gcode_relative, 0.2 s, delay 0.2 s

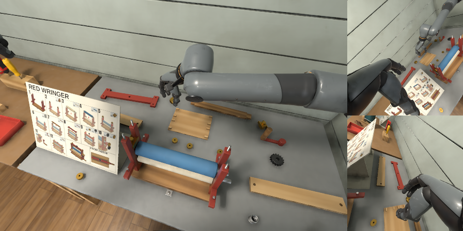R 566 10 255, -1 0 -100, 82 57 -1, 44, tips 17 16 124, 26 77 125, 6 77 125, -15 77 121. L 370 349 524, 1 -1 -100, -82 57 -1, 96, tips 17 13 122, 29 -106 123, 6 -107 125, -18 -107 121. Base. Head 0 50. Camera 127 0 685, 64 0 -77, 0 -100 0

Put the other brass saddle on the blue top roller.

T1 G91 G1 X18.4 Y-26.9 Z-10.8 A0.0 B-0.1 C-8.0 S44.1
